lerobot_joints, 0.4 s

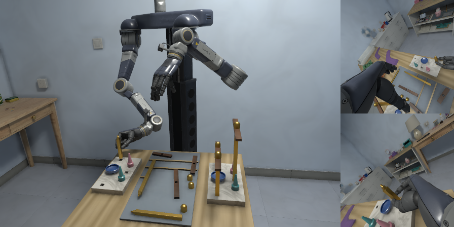R joints -34 35 -81 41 -35 -87 -156, 476 127 88, 85 46 -26, 49 -87 2, 2, tips 15 34 124, 16 59 126, 7 44 66, -10 42 59, -21 41 53. L joints 91 60 -64 129 63 -94 21, 373 329 347, 0 0 -100, -100 0 0, 96, tips 15 12 123, 21 -106 124, 4 -106 125, -13 -107 122, -28 -104 102. Torso joints 667. Base. Camera 1044 996 605, -68 -65 -34, -67 74 -5
{"right_j1.pos": -33.8, "right_j2.pos": 35.4, "right_j3.pos": -81.2, "right_j4.pos": 41.0, "right_j5.pos": -34.9, "right_j6.pos": -87.3, "right_j7.pos": -155.8, "right_grip.pos": 2, "right_thumb_x.pos": 15.4, "right_thumb_y.pos": 34.3, "right_thumb_z.pos": 124.3, "right_index_x.pos": 15.5, "right_index_y.pos": 59.0, "right_index_z.pos": 126.3, "right_middle_x.pos": 6.7, "right_middle_y.pos": 44.0, "right_middle_z.pos": 65.6, "right_ring_x.pos": -9.8, "right_ring_y.pos": 41.8, "right_ring_z.pos": 58.6, "right_little_x.pos": -21.3, "right_little_y.pos": 41.0, "right_little_z.pos": 53.1, "left_j1.pos": 91.4, "left_j2.pos": 59.7, "left_j3.pos": -64.0, "left_j4.pos": 128.9, "left_j5.pos": 62.9, "left_j6.pos": -93.7, "left_j7.pos": 20.6, "left_grip.pos": 100, "left_thumb_x.pos": 15.0, "left_thumb_y.pos": 12.0, "left_thumb_z.pos": 123.1, "left_index_x.pos": 21.1, "left_index_y.pos": -105.7, "left_index_z.pos": 124.2, "left_middle_x.pos": 4.0, "left_middle_y.pos": -106.2, "left_middle_z.pos": 125.3, "left_ring_x.pos": -12.6, "left_ring_y.pos": -106.9, "left_ring_z.pos": 121.5, "left_little_x.pos": -28.1, "left_little_y.pos": -104.4, "left_little_z.pos": 102.2, "t1.pos": 667.0, "forward.pos": 0.0, "left.pos": 0.0, "turn_left.pos": 0.0}

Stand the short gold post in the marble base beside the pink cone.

{"right_j1.pos": -34.2, "right_j2.pos": 35.3, "right_j3.pos": -81.2, "right_j4.pos": 40.2, "right_j5.pos": -35.1, "right_j6.pos": -87.1, "right_j7.pos": -155.0, "right_grip.pos": 0, "right_thumb_x.pos": 16.4, "right_thumb_y.pos": 41.4, "right_thumb_z.pos": 122.3, "right_index_x.pos": 16.7, "right_index_y.pos": 51.2, "right_index_z.pos": 123.7, "right_middle_x.pos": 6.6, "right_middle_y.pos": 44.0, "right_middle_z.pos": 65.4, "right_ring_x.pos": -9.9, "right_ring_y.pos": 41.7, "right_ring_z.pos": 58.7, "right_little_x.pos": -21.3, "right_little_y.pos": 41.1, "right_little_z.pos": 52.5, "left_j1.pos": 91.4, "left_j2.pos": 59.7, "left_j3.pos": -64.0, "left_j4.pos": 128.9, "left_j5.pos": 62.9, "left_j6.pos": -93.7, "left_j7.pos": 20.6, "left_grip.pos": 100, "left_thumb_x.pos": 15.0, "left_thumb_y.pos": 12.0, "left_thumb_z.pos": 123.1, "left_index_x.pos": 21.1, "left_index_y.pos": -105.7, "left_index_z.pos": 124.2, "left_middle_x.pos": 4.0, "left_middle_y.pos": -106.2, "left_middle_z.pos": 125.3, "left_ring_x.pos": -12.6, "left_ring_y.pos": -106.9, "left_ring_z.pos": 121.5, "left_little_x.pos": -28.2, "left_little_y.pos": -104.4, "left_little_z.pos": 102.2, "t1.pos": 667.0, "forward.pos": 0.0, "left.pos": 0.0, "turn_left.pos": 0.0}
